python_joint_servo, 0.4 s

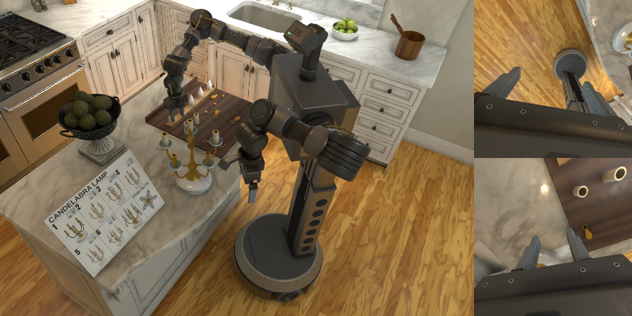R joints 109 36 -125 101 -64 10 28, 532 -306 198, 0 0 -100, -82 -57 -1, 47. L joints 159 50 -131 131 -78 41 159, 360 361 441, 0 0 -100, 0 -100 0, 110. Torso joints 919. Base. Camera 582 1066 1341, -17 -67 -73, -98 21 4
right.servo_j([1.899, 0.635, -2.173, 1.764, -1.123, 0.180, 0.484])
right.gripper.move(0.047)
left.servo_j([2.775, 0.880, -2.280, 2.284, -1.367, 0.714, 2.782])
left.gripper.move(0.110)
torso.move(0.919)
base.move(0.000, 0.000, 0.000)

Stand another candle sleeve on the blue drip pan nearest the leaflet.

right.servo_j([1.761, 0.817, -2.169, 1.773, -1.099, 0.042, 0.320])
right.gripper.move(0.050)
left.servo_j([2.774, 0.879, -2.279, 2.286, -1.366, 0.713, 2.784])
